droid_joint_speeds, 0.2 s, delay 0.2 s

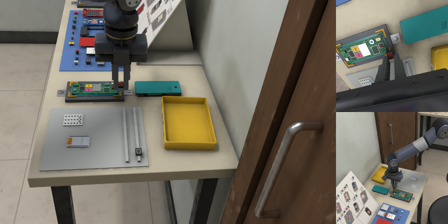R joints 15 46 66 0 68 127, 584 -142 46, 0 0 -100, 61 -79 0, 12. Torso joints 462. Base. Camera 29 -555 531, 69 35 -63, 51 -86 8

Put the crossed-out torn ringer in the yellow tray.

[0.29, 0.38, -0.72, 0.01, 0.35, -0.23, 0.92, 0.000, 0.000, 0.000, 0.00]
